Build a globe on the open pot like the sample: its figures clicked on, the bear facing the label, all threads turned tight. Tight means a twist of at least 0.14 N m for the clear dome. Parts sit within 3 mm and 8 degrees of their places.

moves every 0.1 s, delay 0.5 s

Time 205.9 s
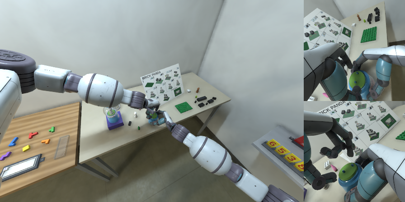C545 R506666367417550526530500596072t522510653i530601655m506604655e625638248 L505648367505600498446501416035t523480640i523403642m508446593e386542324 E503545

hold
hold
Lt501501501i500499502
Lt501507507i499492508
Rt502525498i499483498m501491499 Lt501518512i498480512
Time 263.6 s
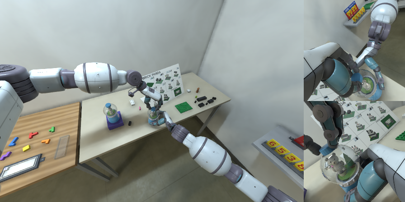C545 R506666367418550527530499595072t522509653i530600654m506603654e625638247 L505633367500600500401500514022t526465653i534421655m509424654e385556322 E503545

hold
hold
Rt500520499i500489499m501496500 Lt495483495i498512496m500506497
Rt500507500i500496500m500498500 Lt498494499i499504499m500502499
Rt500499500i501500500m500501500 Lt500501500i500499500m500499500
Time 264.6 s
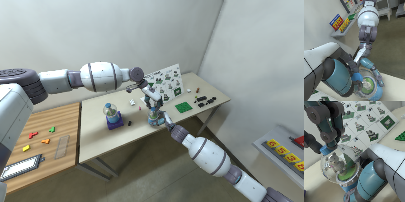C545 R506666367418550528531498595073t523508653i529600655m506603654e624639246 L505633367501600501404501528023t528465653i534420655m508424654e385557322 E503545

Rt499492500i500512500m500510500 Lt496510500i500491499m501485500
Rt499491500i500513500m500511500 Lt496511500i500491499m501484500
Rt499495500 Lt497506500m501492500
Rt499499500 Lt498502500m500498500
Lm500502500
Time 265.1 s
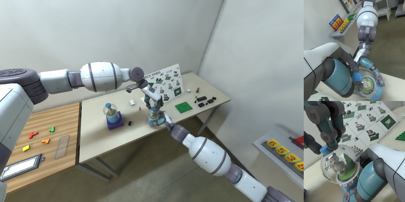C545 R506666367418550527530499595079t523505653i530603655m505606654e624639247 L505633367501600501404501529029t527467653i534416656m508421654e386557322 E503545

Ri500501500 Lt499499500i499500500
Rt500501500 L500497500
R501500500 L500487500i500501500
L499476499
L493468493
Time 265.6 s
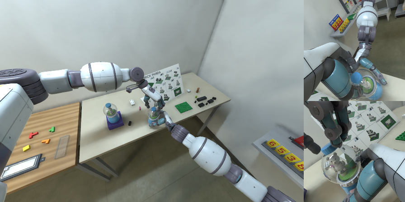C545 R506666367418550527530499595100t521497653i530618655m505618654e624639247 L505633367501600501404501529051t522478653i534406654m509406654e386557322 E503545

R501499499 L486465485e483481490
R508494496 L481466480e477480486
R517489494 L479471478e477484484
R524486492 L483480481e481490486
R527482492 L489484487
R529479490 L495493493
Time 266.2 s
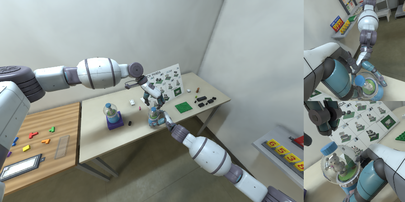C545 R506666367418550527530499595100t522498653i530618655m505618654e624638246 L503622365501600501404500529050t522477653i534407654m509407654e381552320 E503545

R530475490
R529473491
R526475492e528470495
R519481494
R513486496
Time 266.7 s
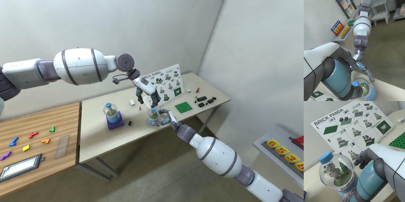C545 R517659364418550527531499595100t522498653i530618655m505618654e636630243 L495610355501600501404501529050t522477653i534407654m509407654e372546313 E503545

R506494498
hold
R500500500
hold
L500500500
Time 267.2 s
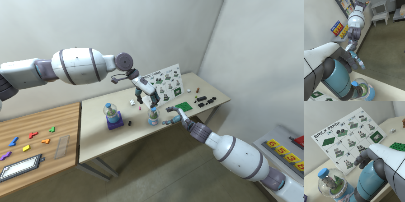C545 R529647360418550527531499595100t522498653i530618655m505618654e649618240 L495610355501600501404501529050t522477653i534407654m509407654e372546314 E503545

hold
L499500500
hold
hold
hold
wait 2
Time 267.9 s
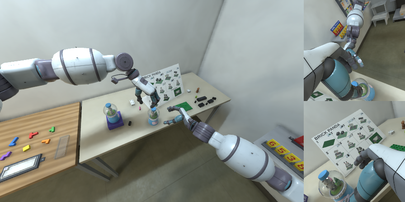C545 R531646359418550527530499595100t522498653i530618655m505618654e649617239 L495610355501600501404501529050t522477653i534407654m509407654e372546313 E503545

hold
hold
hold
hold
hold
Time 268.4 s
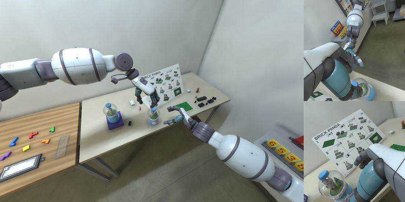C545 R531646359418550527530499595100t522498653i530618655m505618654e649617239 L495610355501600501404501529050t522477653i534407654m509407654e372546313 E503545

hold
hold
hold
hold
hold
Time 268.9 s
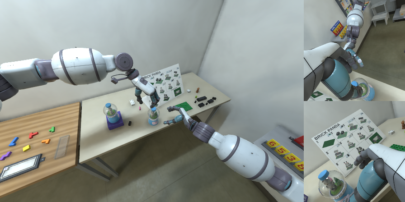C545 R531646359418550527530499595100t522498653i530618655m505618654e649617239 L495610355501600501404501529050t522477653i534407654m509407654e372546313 E503545

done
